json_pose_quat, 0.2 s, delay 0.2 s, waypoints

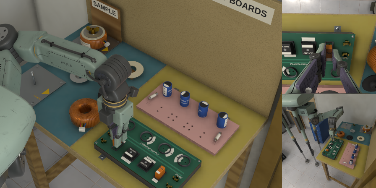R 507 -146 71, 0 0 -100, 20 98 0, 12. Base. Camera -123 -556 1008, 62 33 -71, 47 -88 0
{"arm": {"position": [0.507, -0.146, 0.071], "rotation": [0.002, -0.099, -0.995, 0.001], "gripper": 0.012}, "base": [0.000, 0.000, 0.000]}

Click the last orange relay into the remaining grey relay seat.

{"arm": {"position": [0.507, -0.146, 0.068], "rotation": [0.001, -0.100, -0.995, 0.002], "gripper": 0.000}}
